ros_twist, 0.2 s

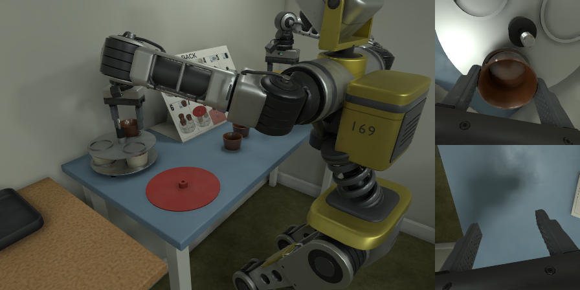R 365 -251 171, 0 0 -100, 96 29 0, 70. L 557 273 98, 0 0 -100, 79 61 0, 66. Base. Camera -244 647 463, 64 -61 -46, -69 -72 0

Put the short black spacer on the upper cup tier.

right_twist: {linear: {x: 0.000, y: 0.000, z: 0.000}, angular: {x: 0.00, y: 0.00, z: 0.00}}
right_gripper: {position: 0.070}
left_twist: {linear: {x: 0.004, y: 0.006, z: -0.002}, angular: {x: 0.01, y: 0.02, z: 0.07}}
left_gripper: {position: 0.062}
cmd_vel: {linear: {x: 0.000, y: 0.000}, angular: {z: 0.00}}
